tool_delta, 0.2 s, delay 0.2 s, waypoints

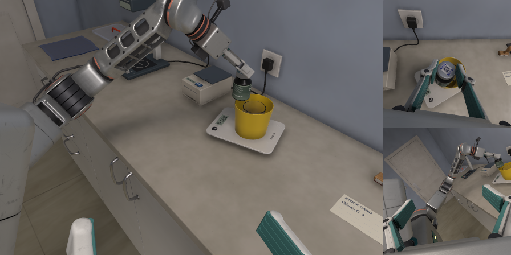R -4 197 133, -36 7 93, 87 38 31, 144. L 139 376 757, 67 69 28, 38 0 -92, 40. Camera 1520, -1 61 79, 100 1 0

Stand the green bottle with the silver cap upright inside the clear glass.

R500500500500500500501 L523524527496501503490
